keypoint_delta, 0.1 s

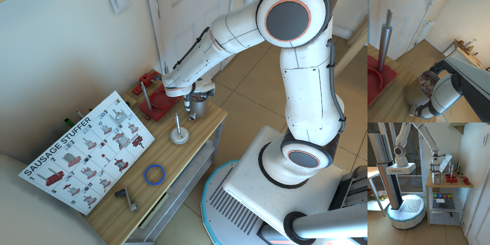R 25 749 584, 4 100 3, 61 -5 79, 115, tips 21 -2 176, 33 134 178, 9 135 178, -14 58 94, -30 55 85. Base. Camera 1614, -4 86 52, 100 5 0

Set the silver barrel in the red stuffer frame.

R491499509516497479516501490t500500500i500501500m500500500r500500500l500500500 B500500500
